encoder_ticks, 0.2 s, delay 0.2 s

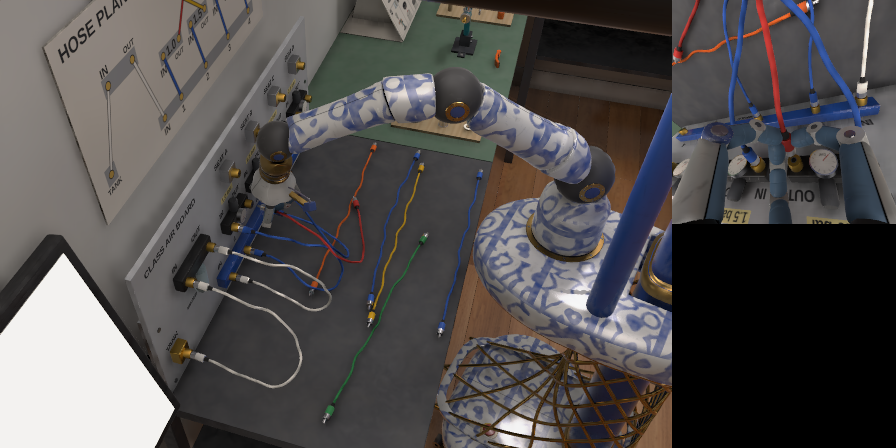R joints -34 48 -2 65 -15 60 -17, 612 283 973, 23 -14 -96, 56 83 2, 7, tips 0 -10 130, 8 11 131, -9 -3 129. Torso joints 552. Base. Camera -54 1099 2029, 36 -59 -72, -86 -52 -1
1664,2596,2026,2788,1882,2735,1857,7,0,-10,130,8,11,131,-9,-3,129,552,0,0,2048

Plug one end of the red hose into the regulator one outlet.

1677,2610,2038,2761,1888,2755,1824,0,0,-3,124,-1,-5,120,4,0,121,552,0,0,2048
